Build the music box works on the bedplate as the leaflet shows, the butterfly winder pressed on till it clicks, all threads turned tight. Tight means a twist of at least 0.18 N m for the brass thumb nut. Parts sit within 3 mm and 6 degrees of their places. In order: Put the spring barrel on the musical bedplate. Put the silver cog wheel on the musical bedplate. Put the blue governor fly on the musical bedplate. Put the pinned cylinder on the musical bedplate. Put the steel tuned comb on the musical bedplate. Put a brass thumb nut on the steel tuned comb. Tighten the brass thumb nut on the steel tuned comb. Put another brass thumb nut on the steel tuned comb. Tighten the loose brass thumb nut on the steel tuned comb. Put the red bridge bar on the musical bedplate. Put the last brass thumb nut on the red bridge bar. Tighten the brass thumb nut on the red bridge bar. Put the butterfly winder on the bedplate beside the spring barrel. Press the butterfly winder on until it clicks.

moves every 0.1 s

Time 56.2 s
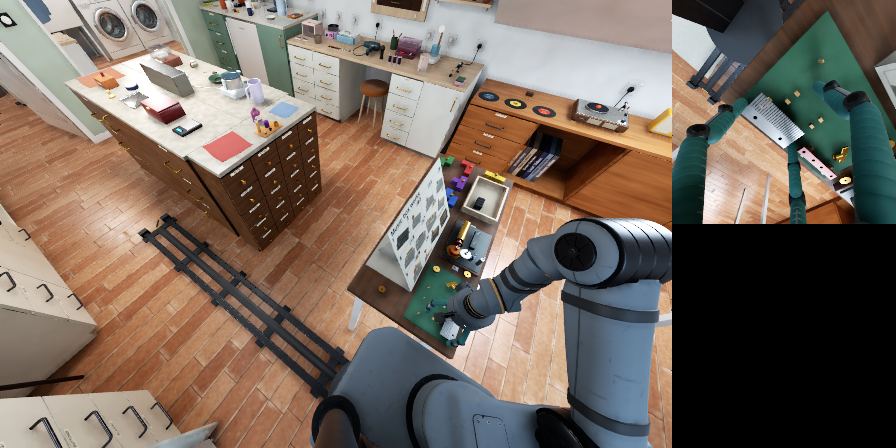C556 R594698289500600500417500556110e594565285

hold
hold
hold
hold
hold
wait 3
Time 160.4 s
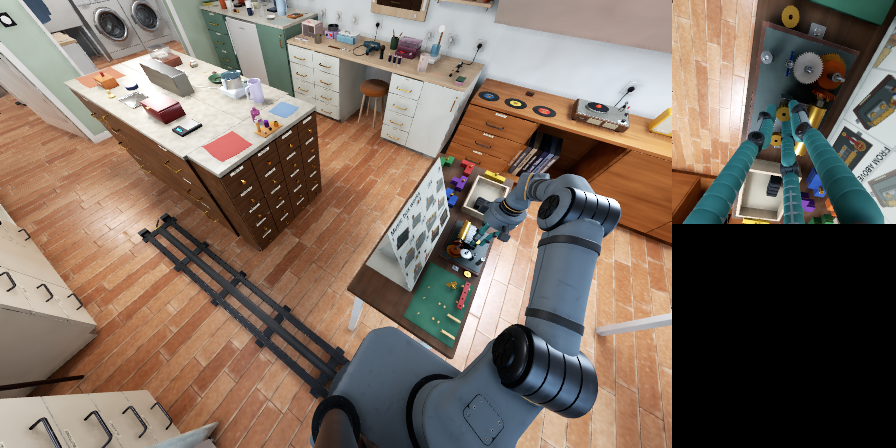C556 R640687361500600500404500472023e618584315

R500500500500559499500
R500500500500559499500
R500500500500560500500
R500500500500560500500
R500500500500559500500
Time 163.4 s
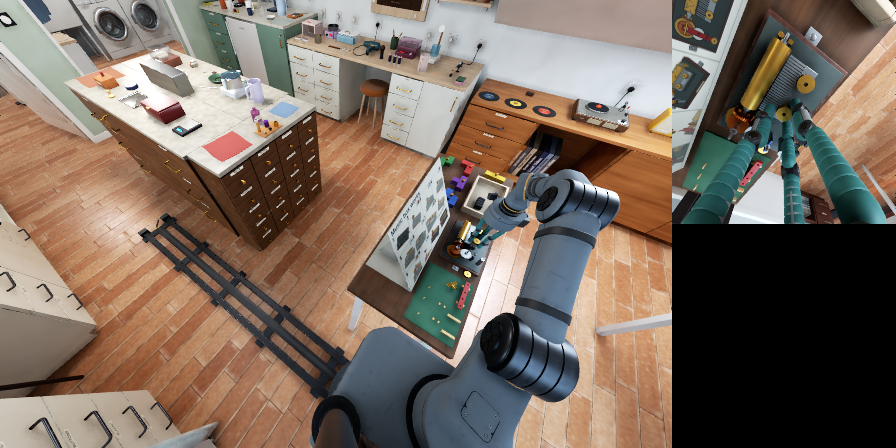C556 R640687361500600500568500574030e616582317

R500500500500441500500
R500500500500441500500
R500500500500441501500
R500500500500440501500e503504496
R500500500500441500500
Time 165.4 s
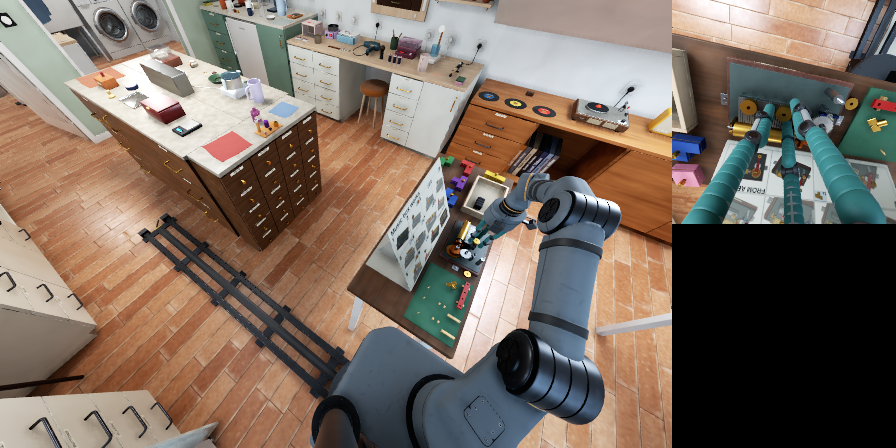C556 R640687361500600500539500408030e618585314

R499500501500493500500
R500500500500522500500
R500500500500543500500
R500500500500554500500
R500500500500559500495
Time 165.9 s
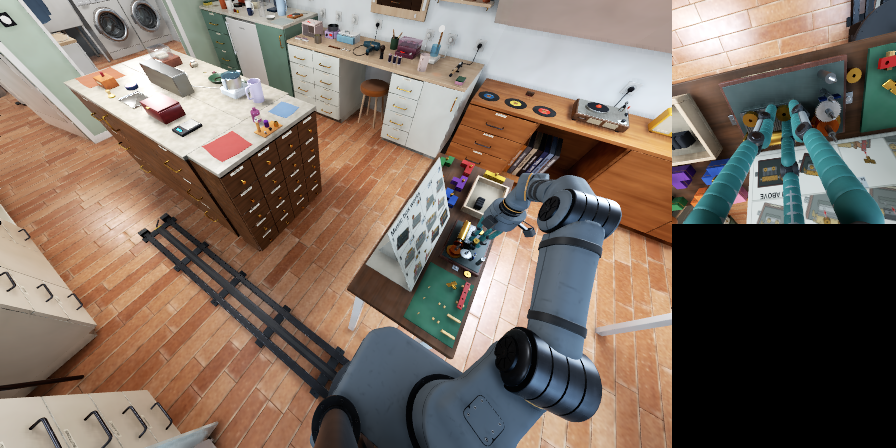C556 R640687361500600500482500402024e618585314

R500500500500560500500
R500500500500559500500
R500500500500559500500
R500500500500559500500e500500500
R500500500500559500500
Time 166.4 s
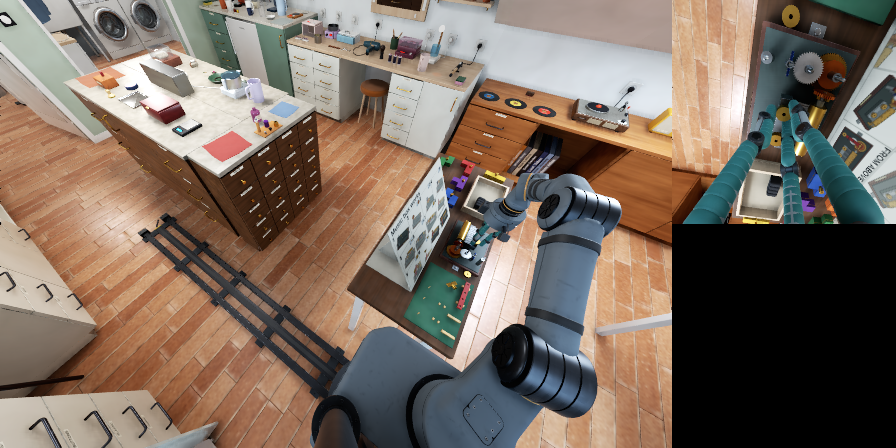C556 R640687361500600500404500472024e618584315

R500500500500559500500
R500500501500559500500
R500500500500559500500
R500500500500560500500
R500500500500559500500
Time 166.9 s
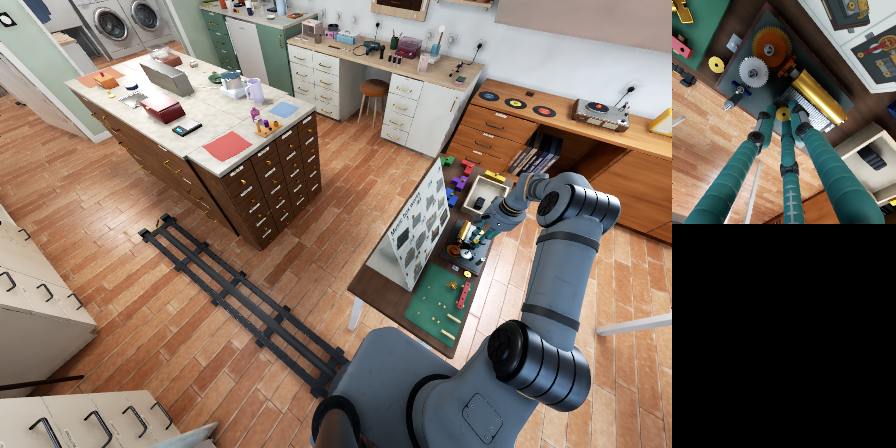C556 R640687361500600500431500573024e617583316

R500500500500559500500e500500499
R500500500500559500500
R500500500500559500500
R500500500500559500500
R500500500500559500500
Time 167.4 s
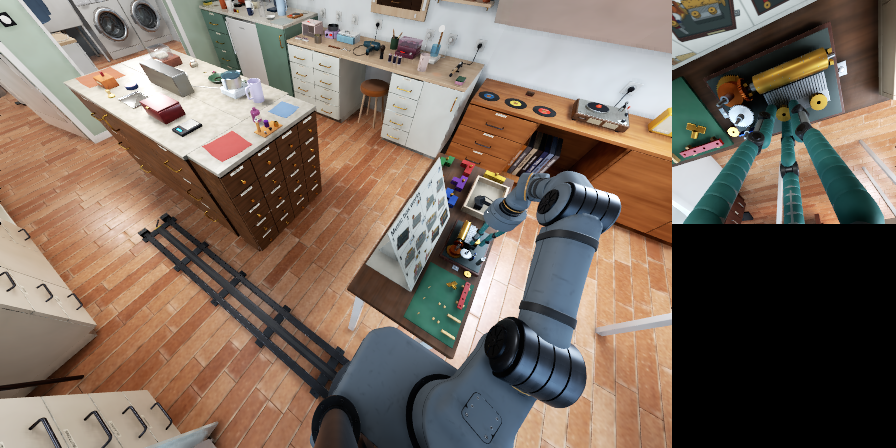C556 R640687361500600500533500594024e617583316

R500500500500559500500
R500500500500559500500
R500500500500559500500
R500500500500560500500
R500500500500559500500
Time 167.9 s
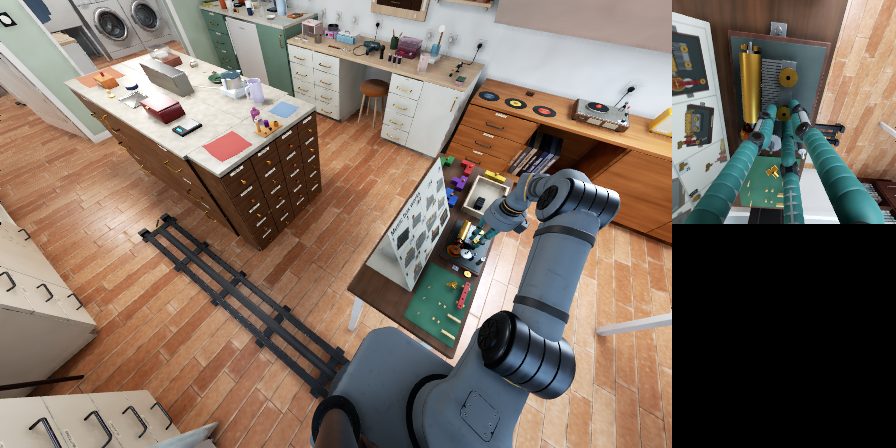C556 R640687361500600500599500513024e616581318

R500500500500557500500e500500502
R500500500500550500500
R500500500500539500500
R500500500499522500500
hold
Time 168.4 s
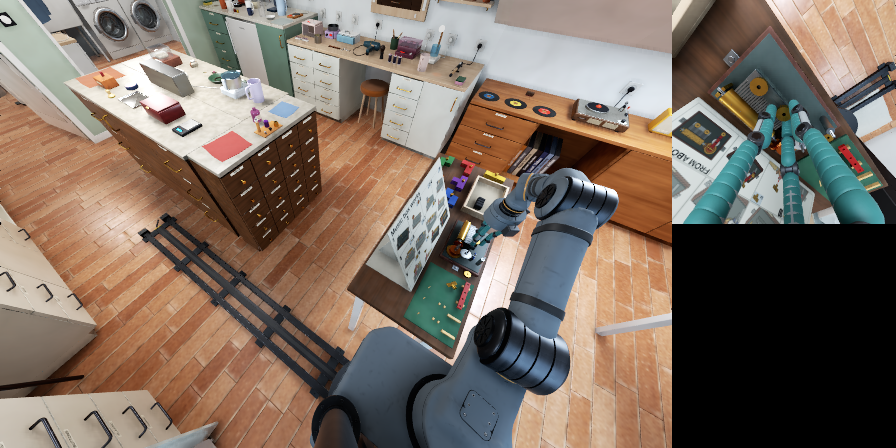C556 R640687361500600500585500447024e616581318

hold
hold
R500500500500485500510
R500500500500470500506
R500500500500456500500
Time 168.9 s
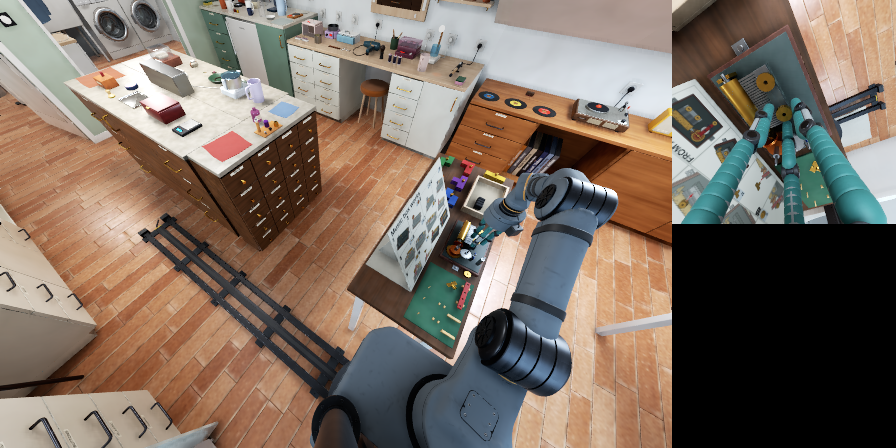C556 R640687361500600500597500474032e616581318

R500500500500448500500
R500500500500443500500
R500500500500443500500
R500500500500442500500
R500500500500442500500
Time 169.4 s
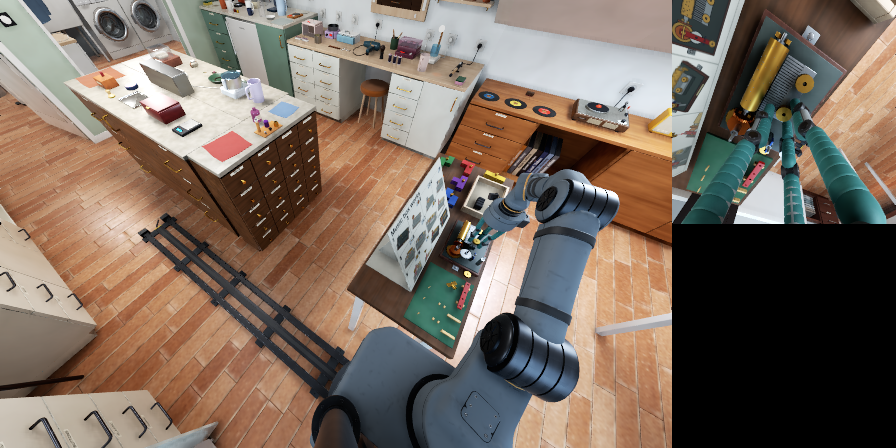C556 R640687361500600500570500571030e616582317

R500500500500442501500
R500500500500442501500
R500500500500443500500e503505496
R499500500500443500500
R500500499500443500500
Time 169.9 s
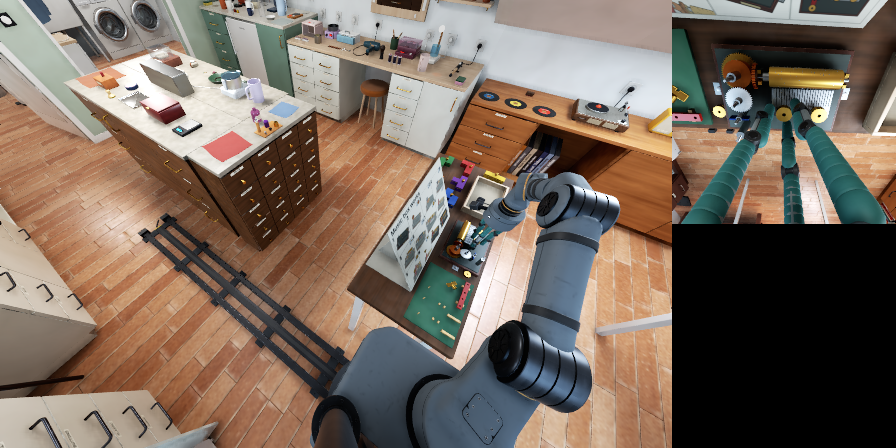C556 R640687361500600500472500596030e617584316

R500500500500442501500
R500500501500442501500
R500500501500443500500
R500500500500442500500
R500500499500442500500
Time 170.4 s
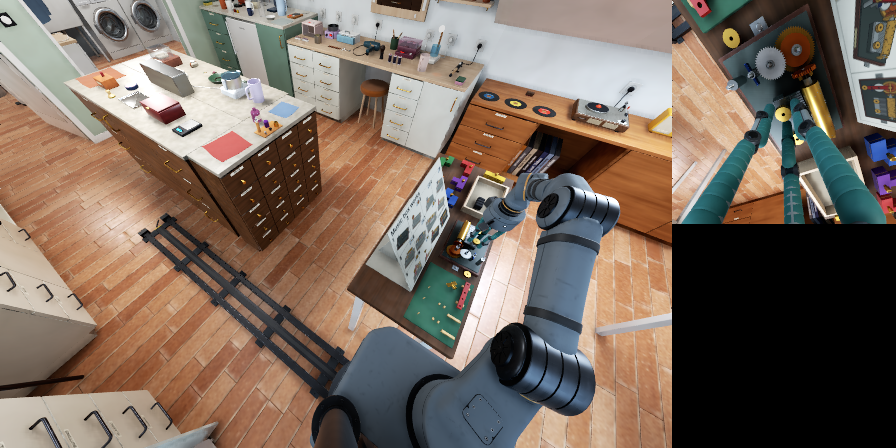C556 R640687361500600500402500521030e618584315

R500500500500442500500
R500500500500444500500
R500500500500452500500
R500500500500465500485
R500500500500492500500
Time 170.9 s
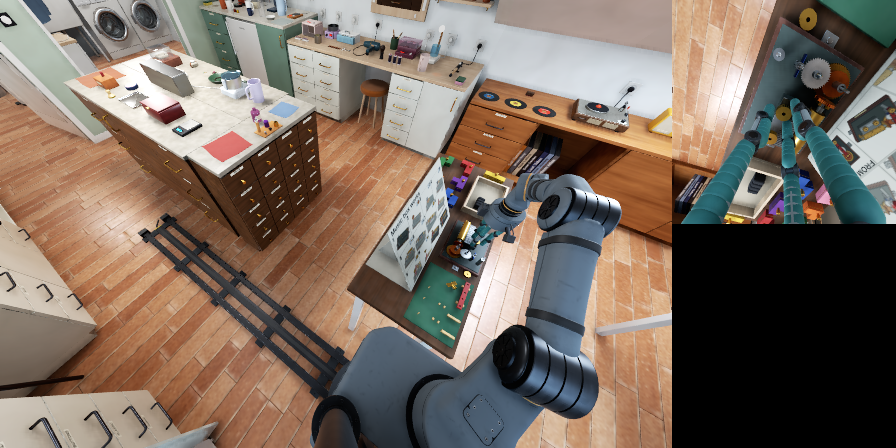C556 R640687361500600500418500443028e618584315

R500500500499518500500
R500500500500537500500
R500500500500547500500
R500500500500551500500
R500500500500552500500e500500499
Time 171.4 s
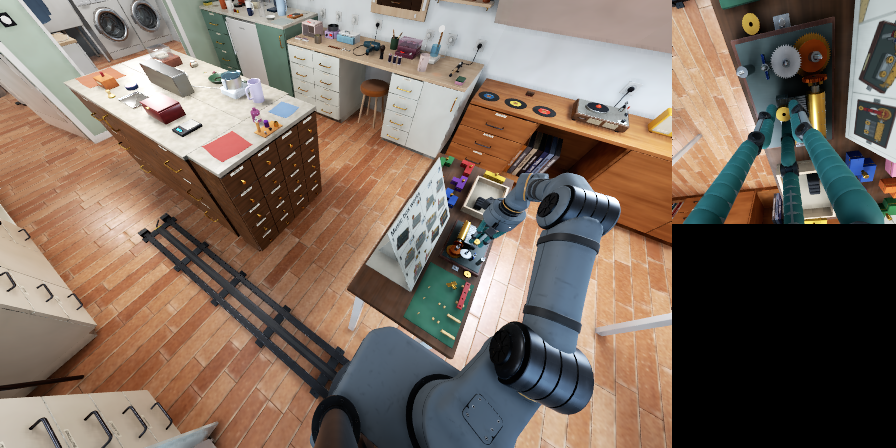C556 R640687361500600500401500514023e618584315

R500500500500552500500
R500500500500551500500
R500500500500551500500
R500500500500551500500
R500500500500551500500
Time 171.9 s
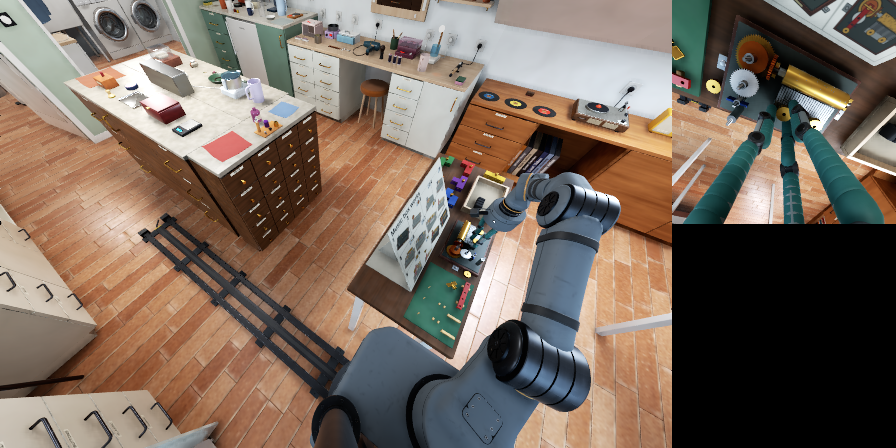C556 R640687361500600500454500589023e618584316

R500500500500550500500
R500500500500543500500
R500500500500535500500
R500500500500531500500
R500500500500530500500e500500499
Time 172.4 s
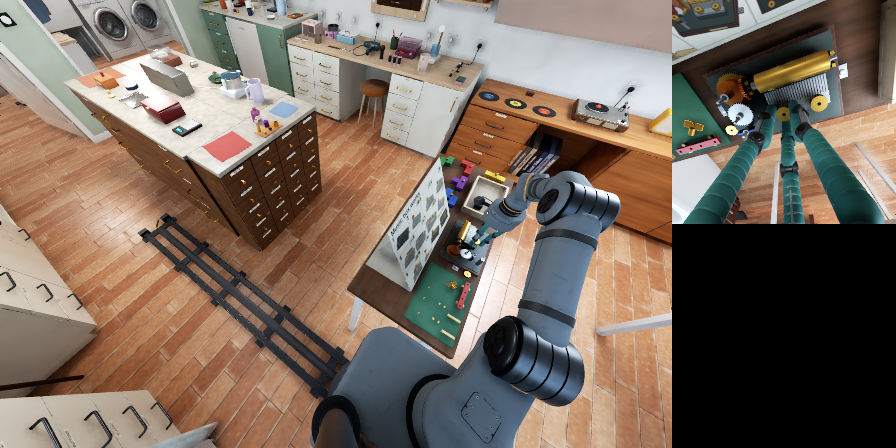C556 R640687361500600500524500597023e617583317

R500500500500530500500
R500500500500530500500
R500500500500530500500
R500500500500529500500
R500500500500529500500
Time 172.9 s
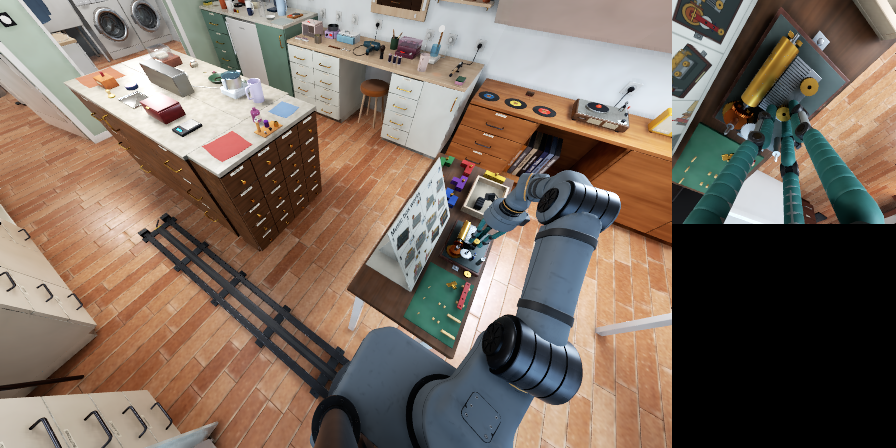C556 R640687361500600500571500570023e617582317

R500500500500499500500
hold
hold
hold
hold
R500500500500506500500
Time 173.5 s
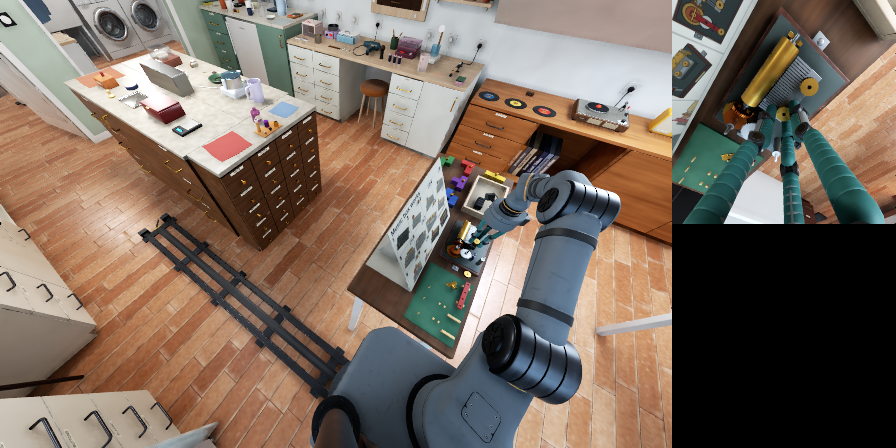C556 R640687361500600500567500574023e617582317

R500500500500513500500
R500500500500518500500
R500500500500518500500
R500500500500512500500
hold
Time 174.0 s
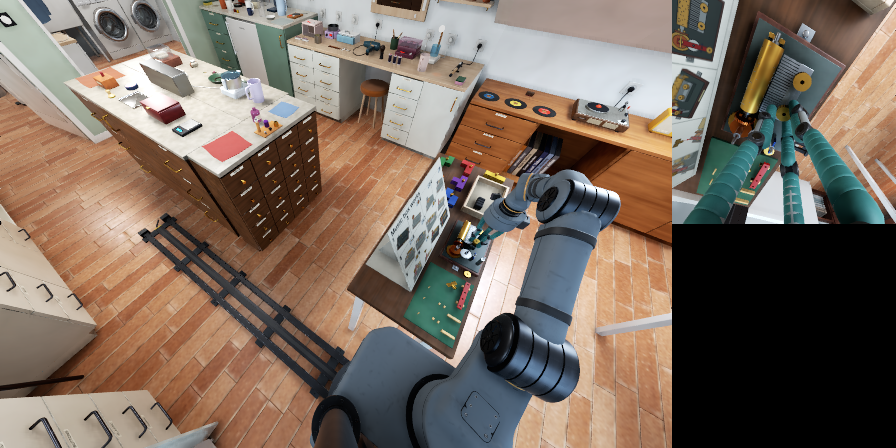C556 R640687361500600500583500556023e617582317

hold
R500500500500501500510
hold
hold
hold
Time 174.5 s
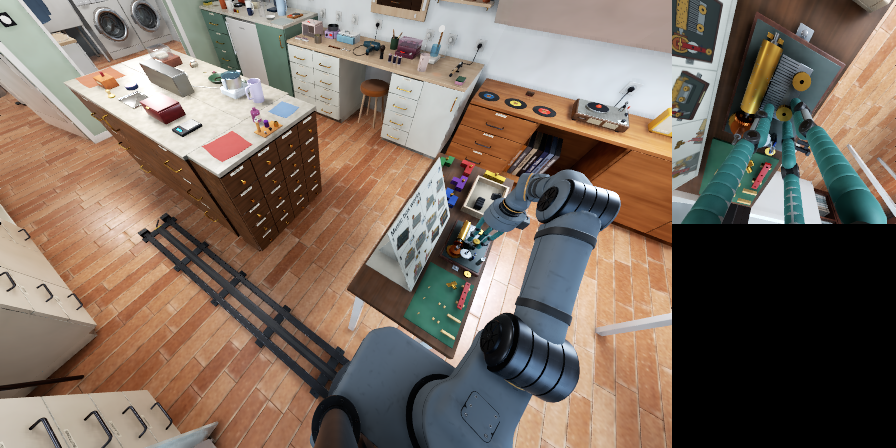C556 R640687361500600500583500556034e617582317

R500499500
R500495500
R500489499
R497484494500498500500
R494483487500495500504
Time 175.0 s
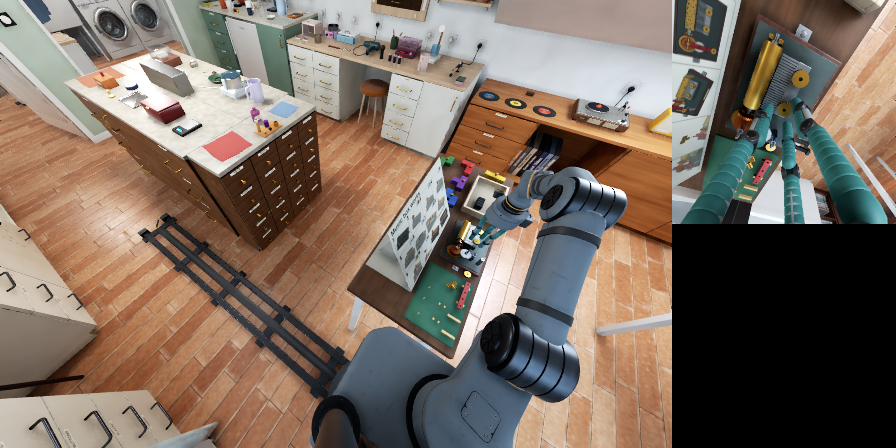C556 R640683360500600500583500556033e616578315

R489486477500490500500
R483491468500484500506
R479497460500479501500
R477501455499475501500
R476505451499473500500
